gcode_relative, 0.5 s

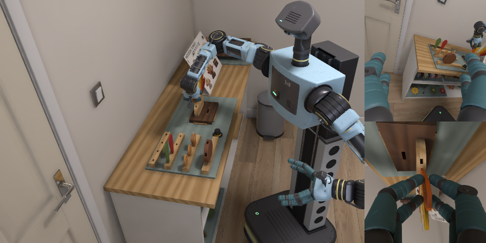R 372 -434 186, -26 -60 -75, 88 -47 7, 5, tips 19 -9 131, 19 13 131, -19 11 131, -19 -10 131. L 341 395 321, 63 -74 -23, -66 -67 35, 112, tips 19 66 131, 19 -66 131, -19 -66 131, -19 66 131. Base. Camera 824 1017 1125, -20 -79 -58, -94 32 -10

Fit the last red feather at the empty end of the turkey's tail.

T1 G91 G1 X19.5 Y25.2 Z26.2 A1.5 B-1.9 C0.0 S26.3
T1 M100 (thumb) 0.0 -9.7 0.1
T1 M100 (index) 0.0 7.8 0.1
T1 M100 (middle) 0.0 8.3 0.1
T1 M100 (ring) 0.0 -8.3 0.0
T2 G91 G1 X0.0 Y-0.4 Z0.1
